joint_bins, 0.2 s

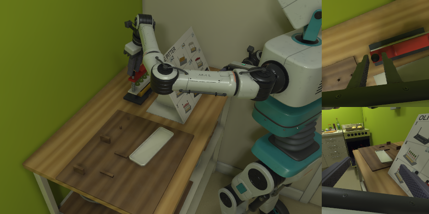R joints 6 1 -29 122 74 -78 143, 275 145 156, -17 97 -16, 97 13 -21, 128. L joints 95 60 -82 83 -99 90 40, 567 423 174, 26 8 -96, 31 -95 1, 33. Torso joints 378. Base. Camera -406 949 885, 63 -44 -64, -56 -83 2

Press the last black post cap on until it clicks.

128 128 128 128 128 128 128 255 132 122 130 117 128 132 122 67 128 128 128 128
